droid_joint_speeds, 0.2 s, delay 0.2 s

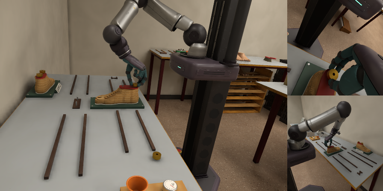R joints 31 64 63 104 147 -79 56, 368 98 105, 0 -1 -100, -99 14 0, 17, tips 11 29 123, 24 60 124, 6 61 125, -10 43 56, -22 42 50. Torso joints 696. Base. Camera 560 948 378, -25 -90 -35, -97 23 10

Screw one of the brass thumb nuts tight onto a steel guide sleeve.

[0.31, 0.17, 0.20, 0.17, -0.23, 0.28, 0.68, 0.98, 0.000, 0.000, 0.000, 0.000, -0.005, -0.003, 0.002, -0.005, -0.002, 0.000, 0.000, 0.000, 0.000, 0.000, 0.000, 0.003, 0.000, 0.000, 0.00]
